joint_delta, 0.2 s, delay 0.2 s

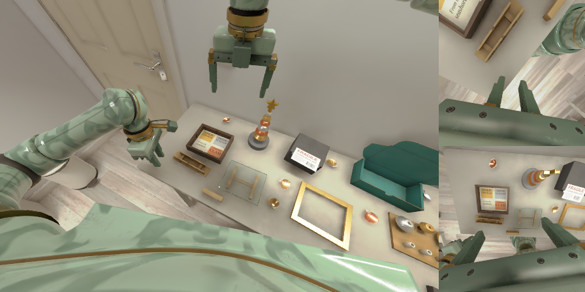R joints 118 7 -97 83 -101 107 -140, 446 22 322, 0 0 -100, 0 -100 0, 110. L joints 33 55 -37 132 123 -137 28, 315 255 115, -10 -6 -99, -99 -12 11, 28. Torso joints 378. Base. Camera 122 12 552, 54 10 -84, 17 -98 0

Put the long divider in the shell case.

R500499500500500500501500 L563349383419372455313490
